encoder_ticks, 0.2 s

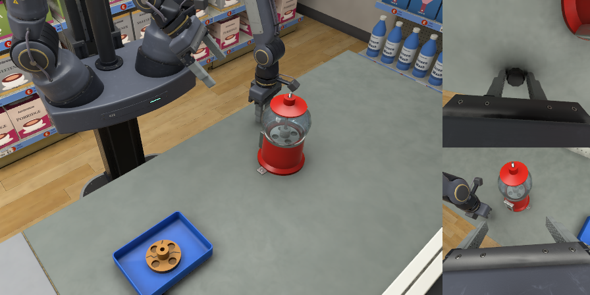R joints -69 29 -23 110 -9 19 8, 396 142 1075, 45 46 -77, 71 -70 0, 110. L joints 2 36 -29 119 -5 20 -1, 360 340 818, 0 0 -100, 33 -95 0, 40. Torso joints 528. Base. Camera 1087 -282 1590, -61 39 -70, 54 84 0
1265,2374,1783,3295,1946,2261,2139,110,2067,2455,1717,3401,1988,2278,2038,40,528,0,0,2048

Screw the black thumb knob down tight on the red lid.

1265,2374,1783,3295,1946,2261,2139,110,2069,2455,1718,3400,1988,2280,2037,20,528,0,0,2048
